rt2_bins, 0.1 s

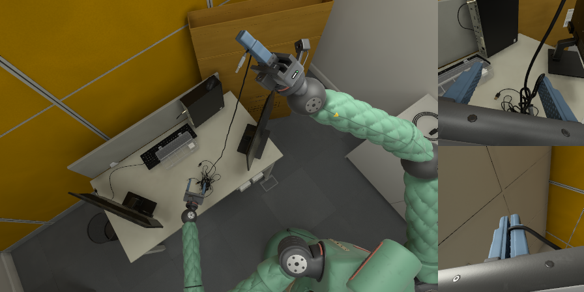R 466 529 1413, 12 72 68, 53 53 -66, 3. L 355 782 298, 96 3 -27, -3 -97 -24, 77. Camera 108 476 1830, 31 14 -94, 19 -98 -8

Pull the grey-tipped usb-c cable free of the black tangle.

0 128 128 128 128 128 128 255 128 128 128 128 128 128 76
